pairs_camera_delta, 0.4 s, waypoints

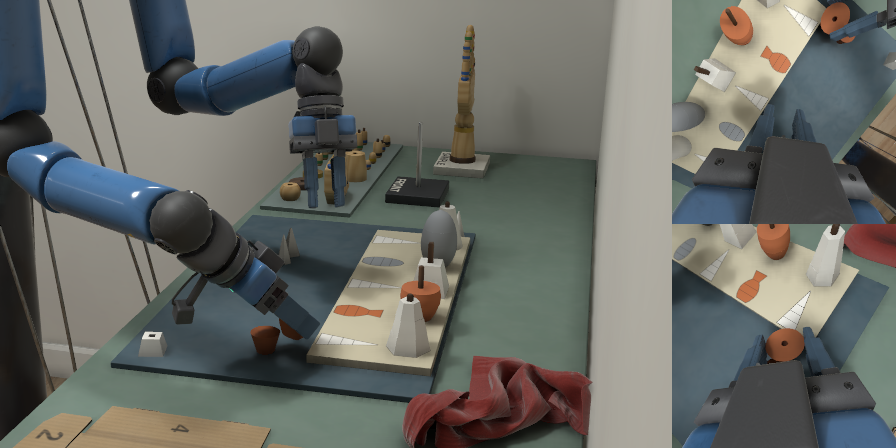R -54 124 1381, 60 57 56, 50 28 -82, 53. L -15 -37 1548, 6 100 -5, -98 5 -19, 29. Base. Camera 1382, 1 -95 -32

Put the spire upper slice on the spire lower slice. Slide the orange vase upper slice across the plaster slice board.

R: position x=-5 y=-13 z=-4 rotation rx=-5.1 ry=-8.8 rz=+5.1 grip=-6 | L: position x=+0 y=+0 z=+0 | base forward=+0 left=+0 turn_left=+0.0
